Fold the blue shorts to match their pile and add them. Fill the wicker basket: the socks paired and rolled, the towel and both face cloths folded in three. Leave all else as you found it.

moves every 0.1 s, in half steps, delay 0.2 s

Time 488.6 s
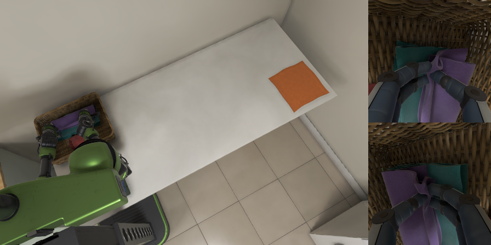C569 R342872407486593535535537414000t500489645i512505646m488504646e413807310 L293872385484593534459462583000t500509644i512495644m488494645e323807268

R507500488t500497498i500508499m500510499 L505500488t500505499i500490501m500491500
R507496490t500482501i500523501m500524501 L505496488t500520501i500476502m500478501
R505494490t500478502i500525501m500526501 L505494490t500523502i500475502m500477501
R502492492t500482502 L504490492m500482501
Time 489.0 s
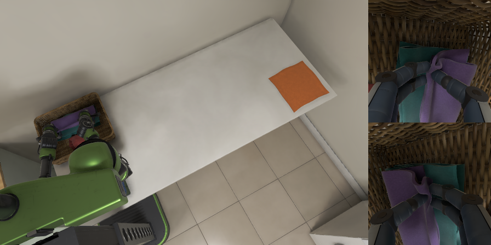C569 R343872406486593535535537414005t500488643i512510645m488509645e413807309 L294873384484593534459462583006t500513643i512490645m488488646e323807267

R502490494t500493501i500508500m500508500 L502490496t500507500i500492500m500492500
R502490496i500502500 L502490496t500501500i500498500m500498500
R502490496 L502490496
R502490496 L502490494
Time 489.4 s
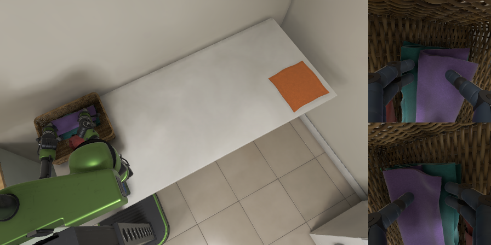C569 R343871405486593535535537414046t500468646i512531647m488531647e414807308 L294871383484593534459462583046t500532645i512469646m488469646e323808265

R502486494 L502486494
R502480494 L502480494
R502472492498500500500 L504472494498500498500
R502464492496500500500 L504466492496500498500
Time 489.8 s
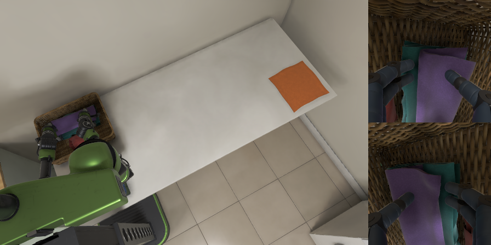C569 R344869404486593535535537414046t500468646i512531647m488531647e415807307 L294869382484593534459462583046t500532645i512469646m488469646e323808264

R507454490494500498500 L505454490494500498500
R507444488492500498500 L505444486492500498500
R507436484490500495500 L507436486490500495500
R507434482486500495500 L509434484486500493500
